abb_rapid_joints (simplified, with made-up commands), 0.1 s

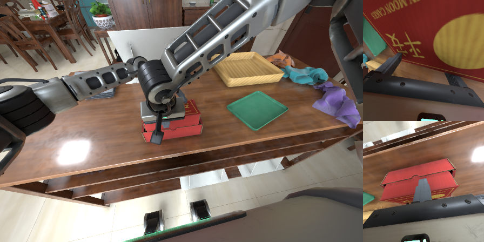R joints 120 10 -120 117 -90 60 105, 378 -15 112, 29 -1 -96, 3 100 0, 0. L joints 79 12 -88 65 -78 61 26, 526 -64 68, 0 -53 -85, 36 79 -50, 106. Torso joints 390. Base. Head -12 50. Camera 115 -15 439, 63 -13 -77, -20 -98 0
T_ROB_R: MoveAbsJ [119.9,10.2,-120.4,116.8,-90.4,60.0,104.8], v10, fine, tool0;
T_ROB_R: g_MoveTo 0.0;
T_ROB_L: MoveAbsJ [79.3,12.2,-87.9,65.4,-77.9,60.7,25.7], v10, fine, tool0;
T_ROB_L: g_MoveTo 106.2;
Set_torso [390.5];
Set_base [0.0,0.0,0.0];
Set_head [-11.6,50.3];

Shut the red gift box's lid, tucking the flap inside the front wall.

T_ROB_R: MoveAbsJ [119.7,13.6,-117.8,111.4,-81.5,62.8,93.2], v300, fine, tool0;
T_ROB_L: MoveAbsJ [79.1,11.7,-88.7,65.2,-78.4,60.9,26.4], v80, fine, tool0;
T_ROB_L: g_MoveTo 105.2;
Set_base [-0.1,-0.1,0.0];
Set_head [-11.5,50.3];
